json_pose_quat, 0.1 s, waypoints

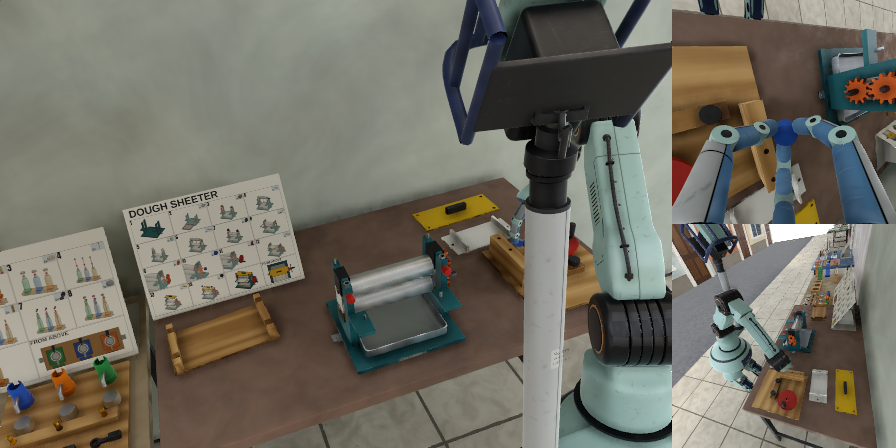R 421 -106 135, -23 52 -82, 66 70 27, 20, tips 0 -16 145, 17 10 146, -17 9 145. Base. Camera -491 597 978, 80 -21 -57, -31 -95 -10
{"arm": {"position": [0.421, -0.106, 0.135], "rotation": [0.205, -0.316, -0.900, -0.219], "gripper": 0.020, "thumb": [0.000, -0.016, 0.145], "index": [0.017, 0.010, 0.146], "middle": [-0.017, 0.009, 0.145]}, "base": [0.000, 0.000, 0.000]}

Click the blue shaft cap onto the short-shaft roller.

{"arm": {"position": [0.418, -0.084, 0.145], "rotation": [0.241, -0.322, -0.869, -0.288], "gripper": 0.023, "thumb": [0.000, 0.013, 0.126], "index": [-0.019, -0.012, 0.115], "middle": [0.020, -0.011, 0.115]}}
